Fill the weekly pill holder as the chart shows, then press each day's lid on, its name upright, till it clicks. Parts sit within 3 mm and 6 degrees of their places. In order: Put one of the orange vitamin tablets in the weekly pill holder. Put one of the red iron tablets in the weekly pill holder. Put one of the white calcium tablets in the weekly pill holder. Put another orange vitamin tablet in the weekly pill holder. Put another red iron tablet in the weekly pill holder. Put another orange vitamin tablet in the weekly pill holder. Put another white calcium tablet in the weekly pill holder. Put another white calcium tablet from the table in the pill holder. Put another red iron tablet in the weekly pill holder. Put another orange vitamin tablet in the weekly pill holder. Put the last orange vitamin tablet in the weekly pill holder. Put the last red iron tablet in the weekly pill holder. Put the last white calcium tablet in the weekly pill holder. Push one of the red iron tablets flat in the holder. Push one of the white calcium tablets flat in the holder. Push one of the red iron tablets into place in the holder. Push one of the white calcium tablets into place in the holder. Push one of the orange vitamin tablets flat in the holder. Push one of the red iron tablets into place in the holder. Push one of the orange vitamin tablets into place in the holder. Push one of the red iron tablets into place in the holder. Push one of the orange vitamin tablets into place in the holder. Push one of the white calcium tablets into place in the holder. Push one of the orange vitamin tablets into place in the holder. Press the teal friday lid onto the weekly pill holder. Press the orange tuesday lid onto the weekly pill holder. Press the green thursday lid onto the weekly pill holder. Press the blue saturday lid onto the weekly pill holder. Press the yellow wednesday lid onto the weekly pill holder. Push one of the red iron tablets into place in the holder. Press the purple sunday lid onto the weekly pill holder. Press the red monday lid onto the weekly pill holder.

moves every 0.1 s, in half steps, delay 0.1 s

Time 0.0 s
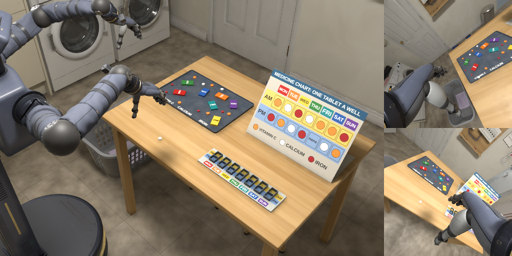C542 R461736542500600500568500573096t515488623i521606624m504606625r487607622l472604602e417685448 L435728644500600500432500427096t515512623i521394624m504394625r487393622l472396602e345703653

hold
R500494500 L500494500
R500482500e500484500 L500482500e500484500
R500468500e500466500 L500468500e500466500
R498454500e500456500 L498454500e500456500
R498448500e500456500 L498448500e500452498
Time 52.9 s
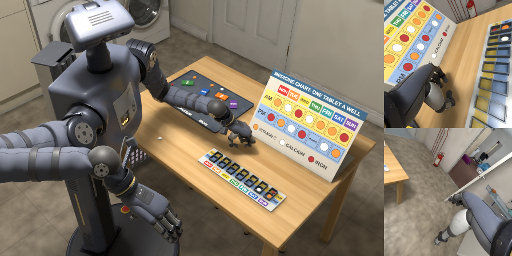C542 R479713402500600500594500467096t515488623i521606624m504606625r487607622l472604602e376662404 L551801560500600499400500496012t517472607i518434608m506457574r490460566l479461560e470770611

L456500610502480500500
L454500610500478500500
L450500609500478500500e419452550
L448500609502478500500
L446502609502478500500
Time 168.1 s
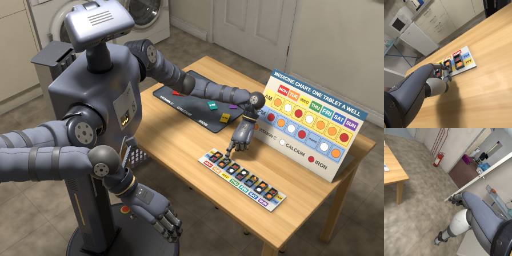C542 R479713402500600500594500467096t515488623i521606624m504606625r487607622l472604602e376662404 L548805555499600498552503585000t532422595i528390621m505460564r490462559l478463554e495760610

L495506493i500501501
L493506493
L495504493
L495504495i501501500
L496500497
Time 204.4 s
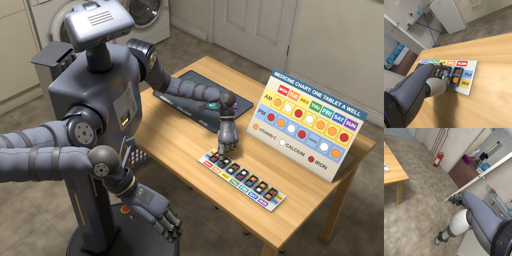C542 R479713402500600500594500467096t515488623i521606624m504606625r487607622l472604602e376662404 L534806554500600494498506600000t532422595i529390621m505460564r490462559l478463554e469765619

L504504499
L504504499i499501501
L502502498
L502498498
L502494500i497500500
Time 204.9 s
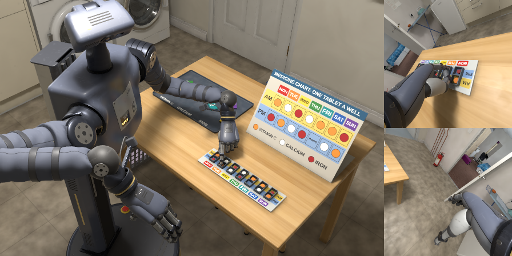C542 R479713402500600500594500467096t515488623i521606624m504606625r487607622l472604602e376662404 L535806554500600493499507600000t532422595i530390622m505460564r490462559l478463554e470765619

L500490500
L500482500
L502474500i501500500
L512462500
L520456499
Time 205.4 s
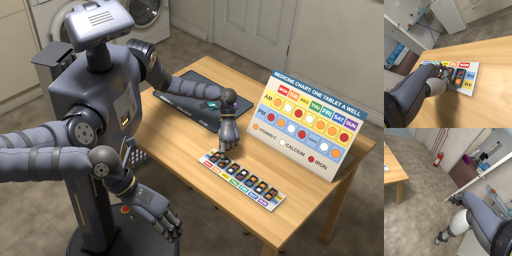C542 R479713402500600500594500467096t515488623i521606624m504606625r487607622l472604602e376662404 L535802554500600494498506600000t532422595i528390622m505460564r490462559l478463554e471764620

L516470501
hold
hold
hold
hold
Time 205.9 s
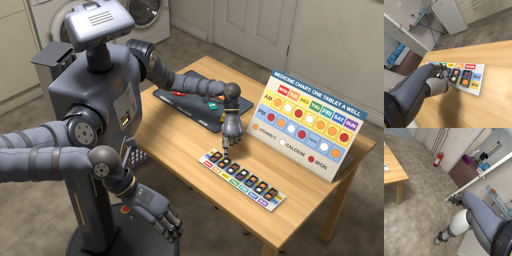C542 R479713402500600500594500467096t515488623i521606624m504606625r487607622l472604602e376662404 L538796554500600494498506600000t532422595i529390622m505460564r490462559l478463554e475762620

hold
L488502522502502500500
L476504547
L468506562502500500500e452484533
L465508563
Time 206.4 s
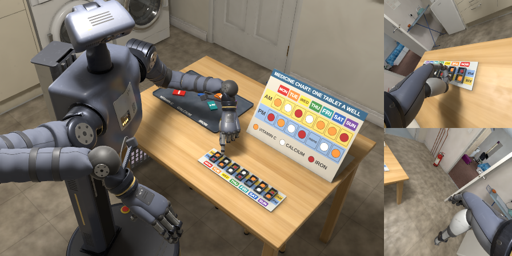C542 R479713402500600500594500467096t515488623i521606624m504606625r487607622l472604602e376662404 L535796560500600495499505600000t532422595i529390622m505460564r490462559l478463554e471761624

L477506539504500501500
L494502513
hold
hold
hold
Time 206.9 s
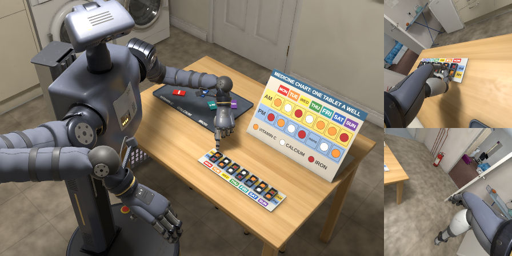C542 R479713402500600500594500467096t515488623i521606624m504606625r487607622l472604602e376662404 L531797567500600497499503600000t532422595i529390622m505460564r490462559l478463554e464758628

hold
L500514500
L502528498
L502532498
L502528500
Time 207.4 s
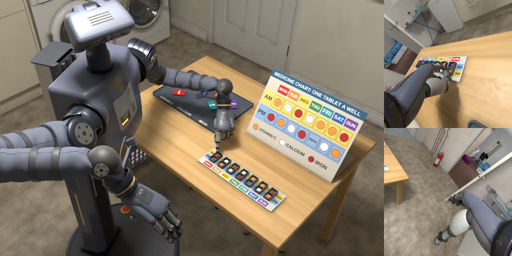C542 R479713402500600500594500467096t515488623i521606624m504606625r487607622l472604602e376662404 L531800567500600497499503600000t532422595i529390622m505460564r490462559l478463554e464759627

L500522502
L500518500
L500510498
L500506498
L503506496
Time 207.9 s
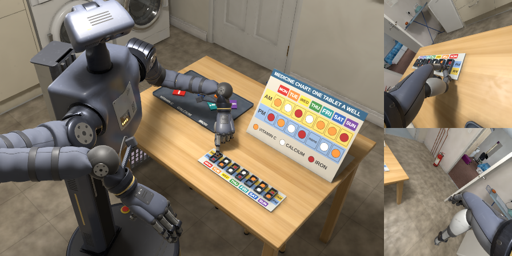C542 R479713402500600500594500467096t515488623i521606624m504606625r487607622l472604602e376662404 L531805567500600497499503600000t532422595i529390621m505460564r490462559l478463554e464760626

hold
L501502496
L501498496
L500496498
L500490500
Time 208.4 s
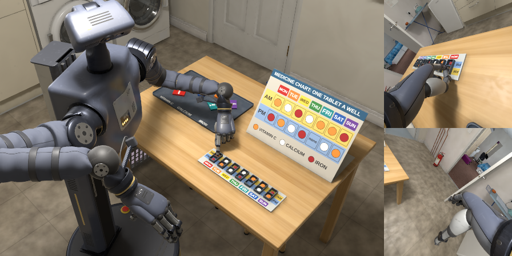C542 R479713402500600500594500467096t515488623i521606624m504606625r487607622l472604602e376662404 L532805567500600497499503600000t532422595i529391622m505460564r490462559l478463554e464760626

L500482500502500498500i499500499
L502474500
L512462500
L520456501i501499500
L516470501
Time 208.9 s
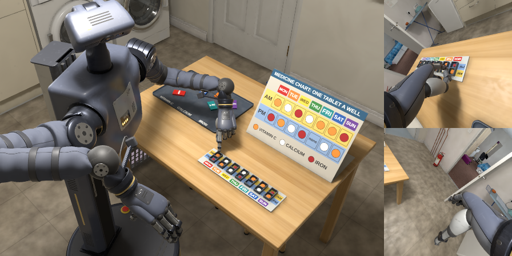C542 R479713402500600500594500467096t515488623i521606624m504606625r487607622l472604602e376662404 L532799567500600498499502600000t532422595i528391621m505460564r490462559l478463554e466759627

hold
hold
hold
hold
hold
L500504478
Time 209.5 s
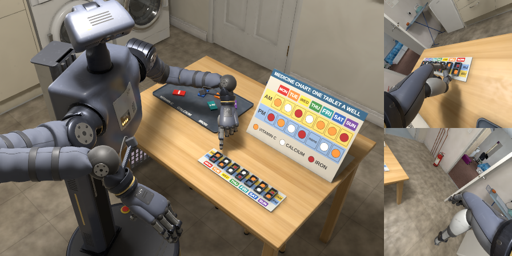C542 R479713402500600500594500467096t515488623i521606624m504606625r487607622l472604602e376662404 L534795567500600498499502600000t532422595i529390621m505460564r490462559l478463554e469758627

L497506455498500500500
L497510443496500499500e509526469
L496512440
L496508461498500502500
L500502488
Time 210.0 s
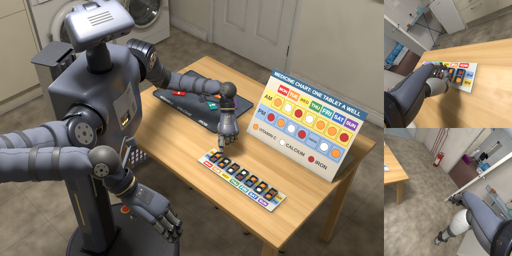C542 R479713402500600500594500467096t515488623i521606624m504606625r487607622l472604602e376662404 L534798555500600496499504600000t532422595i529390621m505460564r490462559l478463554e471762622

L500500500498500500500
L500500502
hold
hold
L500514500
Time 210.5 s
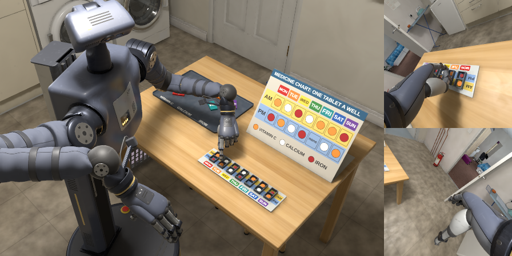C542 R479713402500600500594500467096t515488623i521606624m504606625r487607622l472604602e376662404 L534798554500600495499505600000t532422595i529390621m505460564r490462559l478463554e471763621

L500526500
L500530500
L500528502
L500524500
L500520500
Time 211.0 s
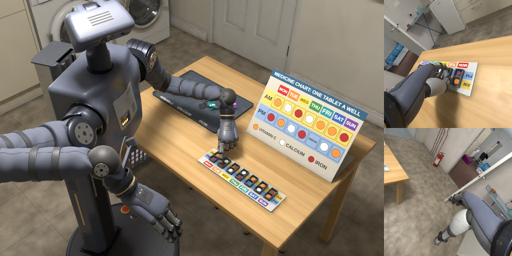C542 R479713402500600500594500467096t515488623i521606624m504606625r487607622l472604602e376662404 L534803554500600495499505600000t532422595i529390621m505460564r490462559l478463554e470764620

L502512500
L504506501500500500500
L506504499i499502501
hold
L504502499
